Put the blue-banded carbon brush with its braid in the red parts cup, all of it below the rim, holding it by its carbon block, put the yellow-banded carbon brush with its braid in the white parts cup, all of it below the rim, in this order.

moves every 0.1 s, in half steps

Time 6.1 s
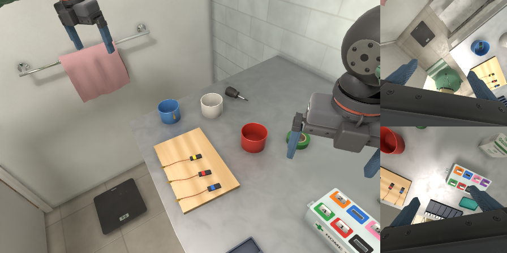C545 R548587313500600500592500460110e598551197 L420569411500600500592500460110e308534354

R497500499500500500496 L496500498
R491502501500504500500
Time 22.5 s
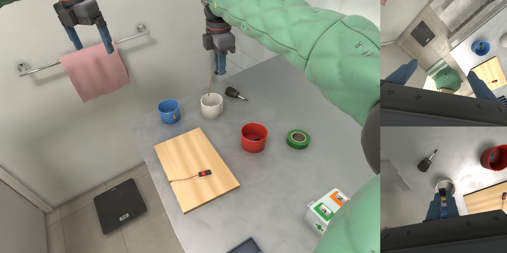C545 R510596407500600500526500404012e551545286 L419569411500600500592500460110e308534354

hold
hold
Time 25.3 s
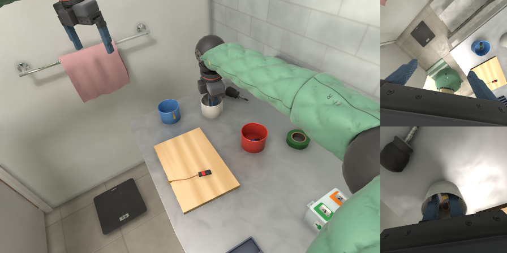C545 R503631405500600500526500403021e553561288 L419569411500600500592500460110e308534354

hold
hold
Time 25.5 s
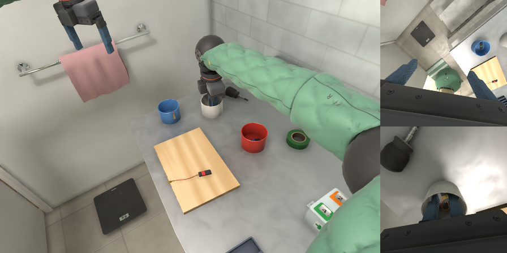C545 R503631405500600500526500403021e553561288 L419569411500600500592500460110e308534354

R501484497
R501464497
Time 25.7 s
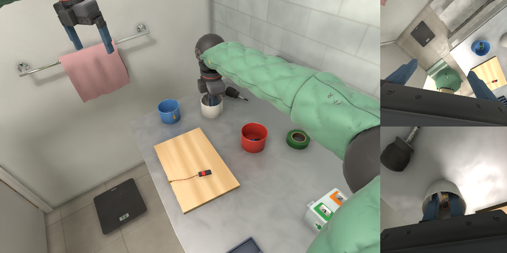C545 R503630405500600500526500403021e553561288 L419569411500600500592500460110e308534354

R501436497
R500418496502500499533
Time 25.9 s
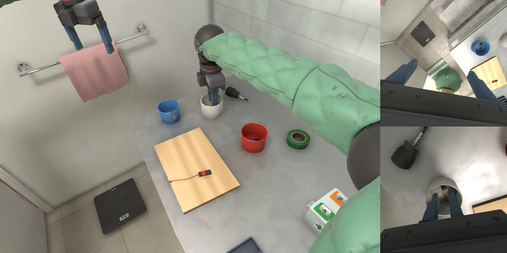C545 R503622405500600500526500403021e553558287 L419569411500600500592500460110e307534354

R497406495
R492398495500500500540
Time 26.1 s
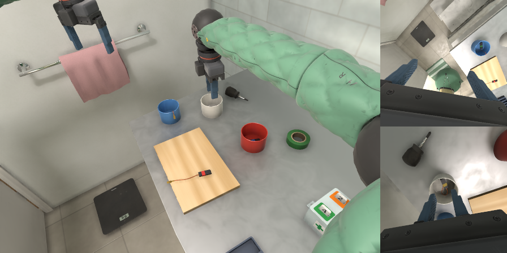C545 R503611405500600500526500403044e552553287 L419569411500600500592500460110e307534354

R490404495498500501540e473458510
R490416495500500500540
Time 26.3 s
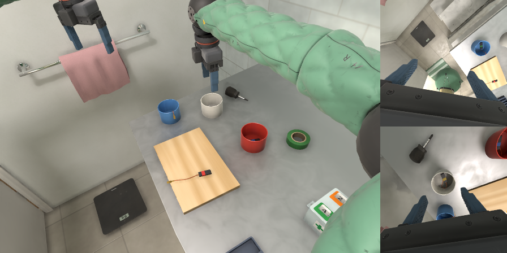C545 R502601404500600500526500403083e551548286 L419569411500600500592500460110e307534354

R491440494500500500537
R494460494
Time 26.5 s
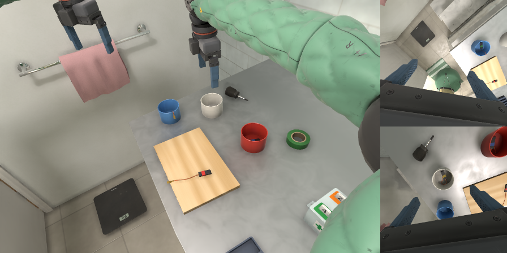C545 R501595404500600500526500403110e550544286 L419569411500600500592500460110e308534354

R498480497
hold
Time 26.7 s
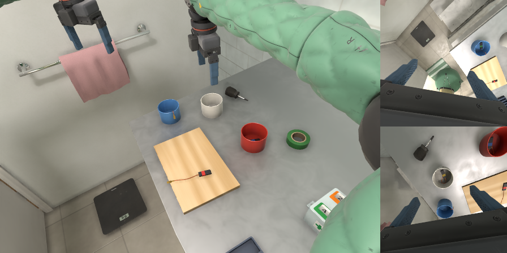C545 R500594404500600500526500403110e550543286 L419569411500600500592500460110e308534354

hold
hold
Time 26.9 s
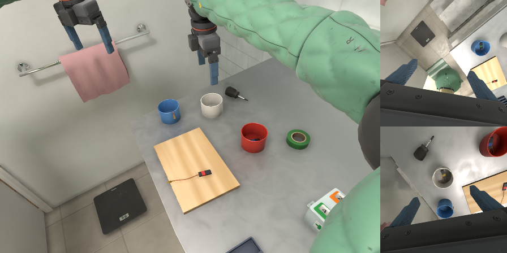C545 R500594404500600500526500403110e550543286 L419569411500600500592500460110e308534354

hold
hold
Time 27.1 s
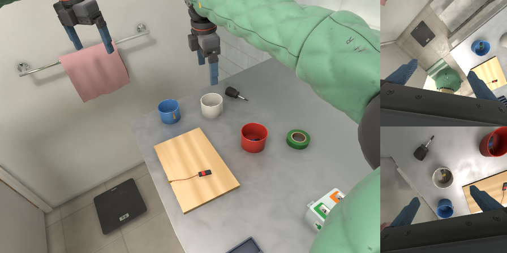C545 R500594404500600500526500403110e550543286 L419569411500600500592500460110e308534354

hold
hold
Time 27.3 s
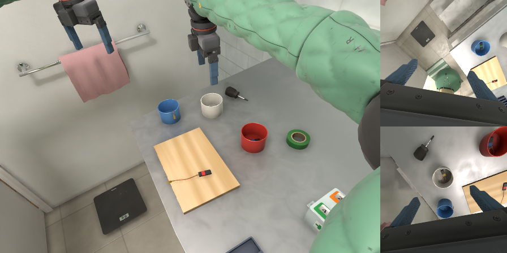C545 R500594404500600500526500403110e550543286 L419569411500600500592500460110e308534354

hold
hold
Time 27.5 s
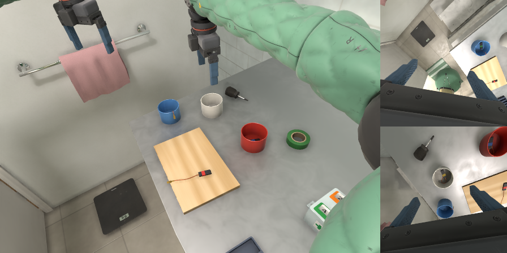C545 R500594404500600500526500403110e550543286 L419569411500600500592500460110e308534354

done
